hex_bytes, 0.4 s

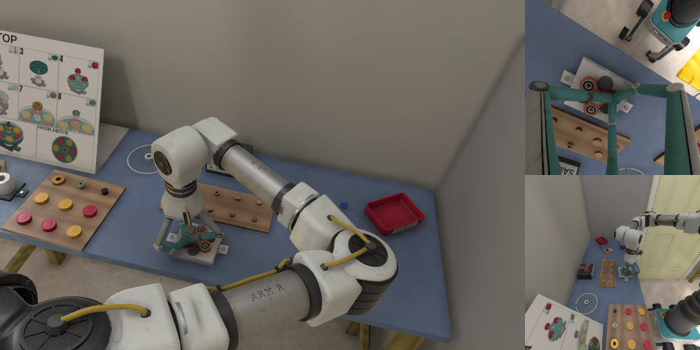R -112 775 535, 0 100 1, -98 -1 21, 0, tips 0 -5 164, 4 2 164, -5 2 165. Base. Camera 1573, 6 70 71, 100 -8 0

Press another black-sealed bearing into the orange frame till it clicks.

7EC7EE708800800800FFF80080A7FE8017FF7F280C7FA7F5800800800
